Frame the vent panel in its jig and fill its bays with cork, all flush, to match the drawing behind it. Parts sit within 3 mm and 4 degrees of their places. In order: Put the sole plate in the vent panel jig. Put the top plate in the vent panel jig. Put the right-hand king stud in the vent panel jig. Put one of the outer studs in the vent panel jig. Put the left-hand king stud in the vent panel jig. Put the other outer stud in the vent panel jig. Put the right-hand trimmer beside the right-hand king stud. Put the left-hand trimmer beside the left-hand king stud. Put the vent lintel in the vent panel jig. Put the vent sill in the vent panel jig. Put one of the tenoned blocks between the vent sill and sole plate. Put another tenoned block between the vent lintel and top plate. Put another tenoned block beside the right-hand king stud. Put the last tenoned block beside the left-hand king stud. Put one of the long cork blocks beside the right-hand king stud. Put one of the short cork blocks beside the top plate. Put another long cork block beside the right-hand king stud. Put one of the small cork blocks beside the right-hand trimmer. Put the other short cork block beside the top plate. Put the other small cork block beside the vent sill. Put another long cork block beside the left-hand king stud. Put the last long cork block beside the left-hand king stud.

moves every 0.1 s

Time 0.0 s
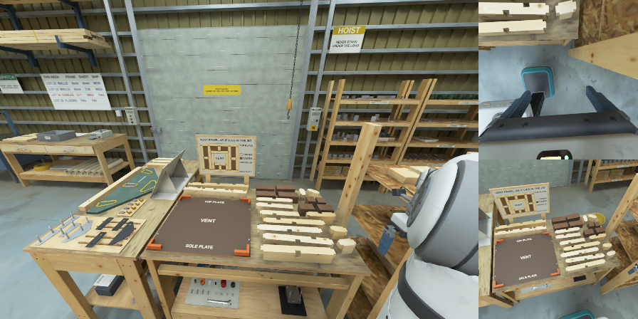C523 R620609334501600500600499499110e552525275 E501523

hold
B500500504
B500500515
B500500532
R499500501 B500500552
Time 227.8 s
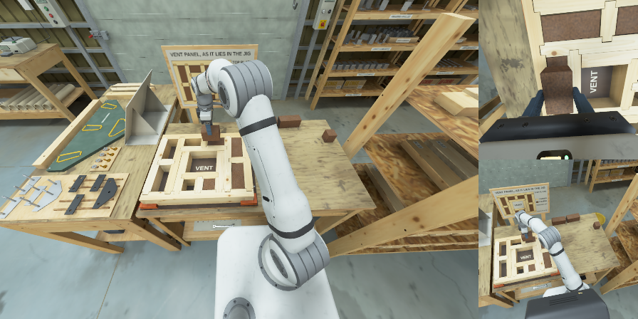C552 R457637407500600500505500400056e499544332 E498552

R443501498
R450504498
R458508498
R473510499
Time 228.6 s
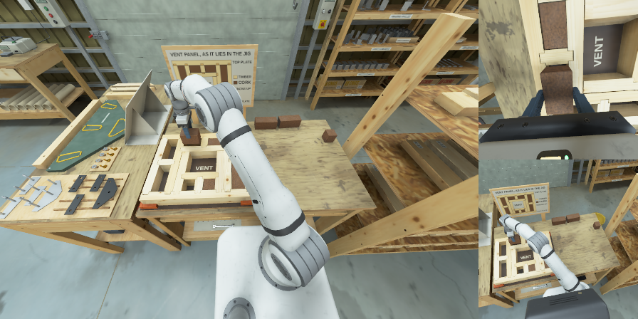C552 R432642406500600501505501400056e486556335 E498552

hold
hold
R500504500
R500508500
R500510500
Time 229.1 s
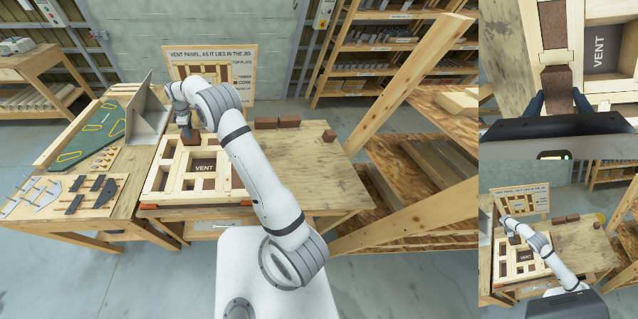C552 R432643406500600500505500400056e485557335 E498552

R500508500
R501507500
R500507500
R500505500
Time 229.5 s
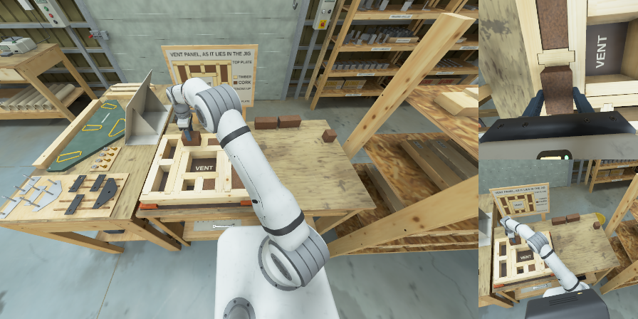C552 R432647406500600500505500400056e485558336 E498552

hold
hold
hold
hold
R500507500
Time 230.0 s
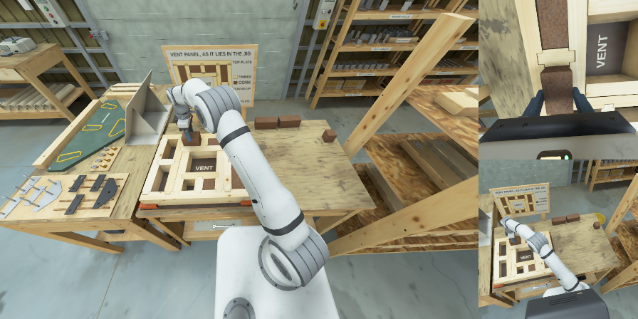C552 R432647406500600500505500400056e485558336 E498552

R500514499
R500520499500500501500
R500519500
R501516500
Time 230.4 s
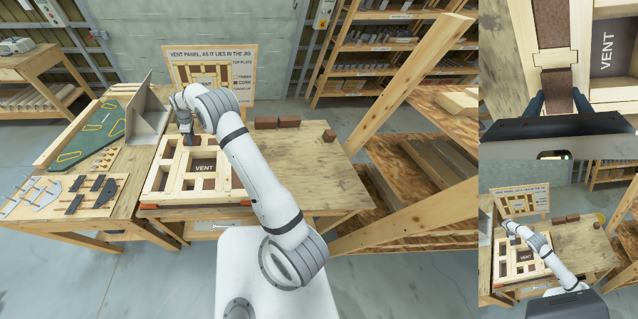C552 R432655406499600500505500400056e484560337 E498552

R500513500500500500511
hold
R500502500
hold
hold
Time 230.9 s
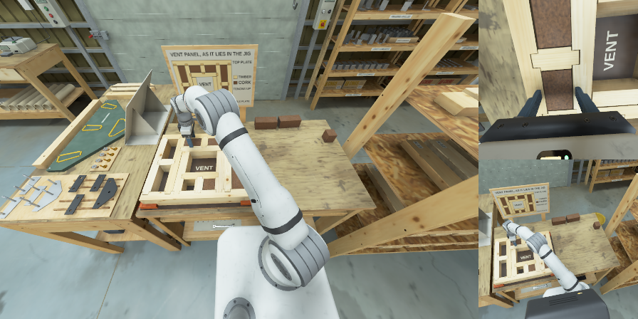C552 R432658406499600500505500400067e484562338 E498552

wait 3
R502493500
R506486500
R521482502
R538484504
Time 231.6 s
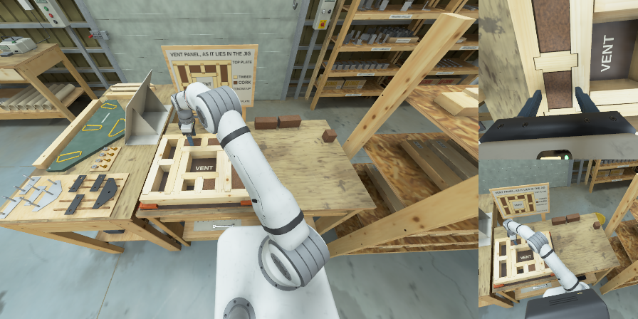C552 R436653406499600500505500400067e486558337 E498552

R551489507
R556495506501500499500
R557499506
R557499506
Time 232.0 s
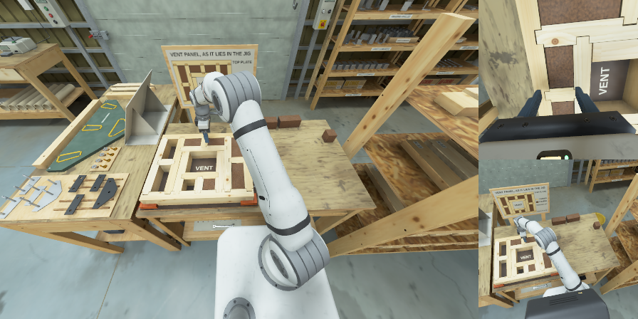C552 R457651409499600502505502400067e498549336 E498552

R557499507
R557500507
R556500507
R557500506
